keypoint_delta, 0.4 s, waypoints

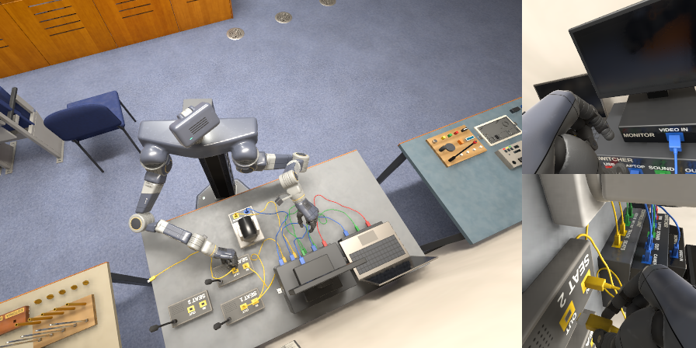R -139 1387 138, 30 62 -73, 93 0 38, 4, tips 16 34 125, 16 60 125, 6 45 63, -10 43 56, -22 42 51. L 199 1162 284, 4 88 -47, -74 34 58, 16, tips 15 -25 124, 16 -69 125, 6 -43 74, -10 -40 66, -22 -39 59. Base. Camera 1477, 0 90 43, 100 0 0

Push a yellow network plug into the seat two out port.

R501515502507490495498491492t500509498i501492497m500500500r500499500l501499501 L500500500496501503503498497t500499500i500500500m500500500r500500500l500500500 B500500500
